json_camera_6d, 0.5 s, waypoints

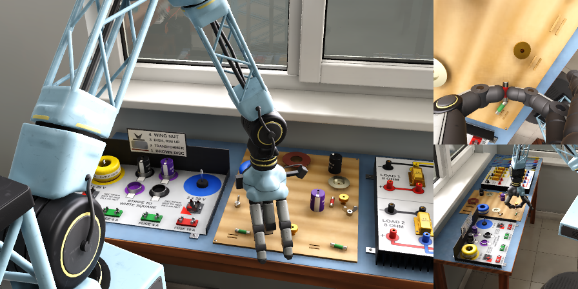R 114 193 1242, 5 85 52, 15 51 -85, 2, tips 0 -14 157, 30 107 170, 0 11 159, -30 110 168. Base. Camera 841, -4 -85 -52
{"arm": {"position": [0.114, 0.193, 1.242], "rotation": [0.987, -0.121, 0.102, 0.150, 0.507, -0.849], "gripper": 0.002, "thumb": [0.000, -0.014, 0.157], "index": [0.030, 0.107, 0.170], "middle": [0.000, 0.011, 0.159], "ring": [-0.030, 0.110, 0.168]}, "base": [0.000, 0.000, 0.000]}

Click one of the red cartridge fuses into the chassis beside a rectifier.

{"arm": {"position": [0.055, 0.162, 1.242], "rotation": [0.541, -0.460, 0.704, 0.838, 0.223, -0.498], "gripper": 0.000, "thumb": [0.000, -0.010, 0.155], "index": [0.030, 0.096, 0.175], "middle": [0.000, 0.005, 0.156], "ring": [-0.030, 0.098, 0.175]}, "base": [0.000, 0.000, 0.000]}
